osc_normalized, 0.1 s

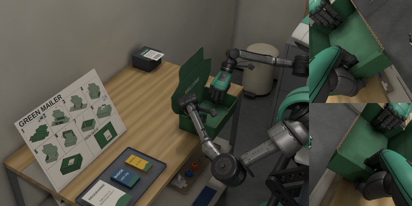R 478 -149 828, -1 -3 -100, 2 100 -3, 4, tips 16 41 122, 20 59 125, 4 60 126, -13 62 121, -28 63 109. L 473 98 828, 0 10 -100, -3 99 10, 4, tips 15 -41 123, 20 -59 125, 4 -60 124, -12 -61 120, -26 -60 109. Base. Camera -69 1288 1954, 43 -67 -60, -85 -53 -1

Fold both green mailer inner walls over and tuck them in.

[-0.001, -0.001, -0.010, -0.057, 0.003, -0.004, 0.99, 0.000, 0.000, 0.000, 0.000, 0.000, 0.000, 0.000, 0.000, 0.000, 0.000, 0.000, 0.000, 0.000, 0.000, 0.000, -0.002, 0.002, -0.008, 0.051, -0.001, 0.007, 1.00, 0.003, -0.006, -0.003, 0.000, 0.000, 0.000, 0.000, 0.000, 0.000, 0.000, 0.000, 0.000, -0.006, -0.001, 0.002, 0.000, 0.000, 0.000]
